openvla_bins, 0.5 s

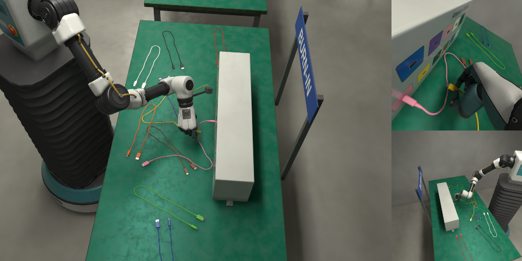R -2 12 1584, 19 57 80, -3 82 -58, 2, tips 19 33 107, 19 55 109, 7 46 62, -10 44 56, -23 42 50. Base. Camera 1344, 3 -57 -82

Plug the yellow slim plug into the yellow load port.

143 129 128 125 130 124 0 128 128 128 128 128 128 128 128 128 128 128 128 128 128 128 128 128 128
